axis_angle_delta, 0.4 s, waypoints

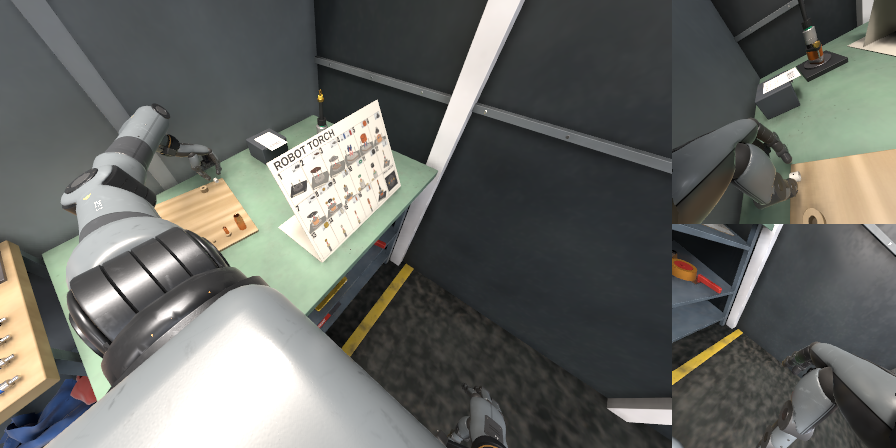R 287 -199 654, 0 1 -100, 100 0 0, 96, tips 17 -13 122, 29 106 123, 6 107 125, -18 107 121. L 313 802 846, 2 -15 -99, -98 -19 1, 10, tips 17 -28 123, 25 -66 124, 6 -44 74, -13 -40 66. Base. Head 40 52. Camera 108 49 1364, 48 40 -78, 64 -77 0

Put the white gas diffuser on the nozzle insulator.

right position: 0.0 0.0 0.0; rotation: 0.42 -0.91 -0.02 0.1; thumb: 0.0 0.0 0.0; index: 0.0 0.0 0.0; middle: 0.0 0.0 0.0; ring: 0.0 0.0 0.0
left position: 0.0 -0.2 -0.1; rotation: -0.58 -0.01 -0.82 2.1; gripper: 1.2; thumb: 0.0 0.2 0.0; index: 0.0 0.0 0.0; middle: 0.0 0.0 0.1; ring: 0.0 0.0 0.1
base: 0.0 0.0 0.0
